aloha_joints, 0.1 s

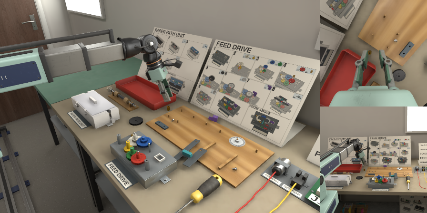R joints 12 92 104 106 -13 -77 -136, 749 -205 78, 20 -27 -94, -82 -58 0, 30. Torso joints 634. Base. Camera 203 -847 512, 54 68 -50, 77 -63 -4
[0.215, 1.598, 0.104, 0.106, -0.235, -1.344, -2.380, 0.31, 0.634, 0.000, 0.000, 0.000]

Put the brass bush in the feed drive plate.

[0.197, 1.571, 0.109, 0.111, -0.239, -1.322, -2.354, 0.31, 0.634, 0.000, 0.000, 0.000]
